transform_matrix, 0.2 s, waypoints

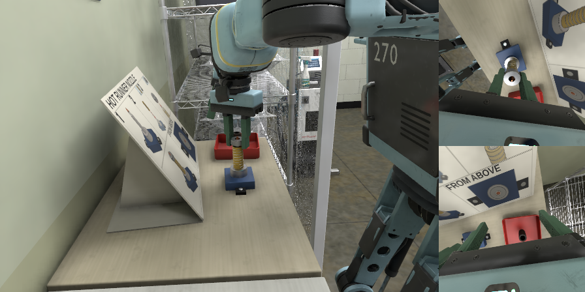R 461 -242 143, 35 0 -94, -1 -100 0, 110. L 401 -62 108, 0 0 -100, 82 -57 0, 31. Base. Camera 440 609 375, 1 -93 -38, -100 2 -6
right matrix: 0.938 -0.005 0.346 0.461 -0.006 -1.000 0.001 -0.242 0.346 -0.003 -0.938 0.143; gripper: 0.110
left matrix: 0.572 0.820 0.001 0.401 0.820 -0.572 0.002 -0.062 0.003 0.000 -1.000 0.108; gripper: 0.031
base: 0.000 0.000 0.000

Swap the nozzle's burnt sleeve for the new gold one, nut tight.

right matrix: 0.937 -0.006 0.349 0.461 -0.007 -1.000 0.003 -0.242 0.349 -0.005 -0.937 0.144
left matrix: 0.998 0.068 0.002 0.402 0.068 -0.998 0.000 -0.062 0.002 0.000 -1.000 0.108; gripper: 0.001
